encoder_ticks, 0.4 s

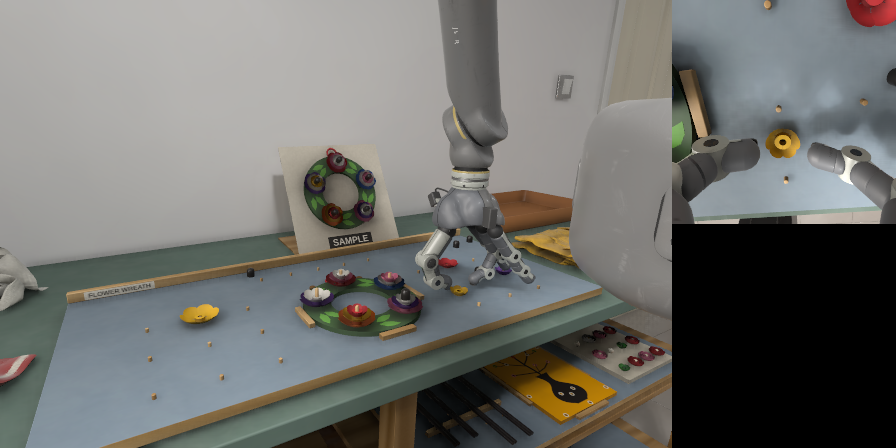R joints 4 51 -28 116 47 31 26, 468 -216 37, 0 0 -100, -30 -95 0, 39, tips 0 -32 158, 30 125 157, 0 30 160, -30 122 159. Torso joints 813. Base. Camera 79 352 327, 77 -58 -27, -60 -80 0
2088,2627,1730,3372,2579,2402,2347,39,0,-32,158,30,125,157,0,30,160,-30,122,159,813,0,0,2048

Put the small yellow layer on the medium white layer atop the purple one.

2103,2647,1748,3363,2602,2383,2339,39,0,-32,158,30,125,157,0,30,160,-30,126,156,813,0,0,2048
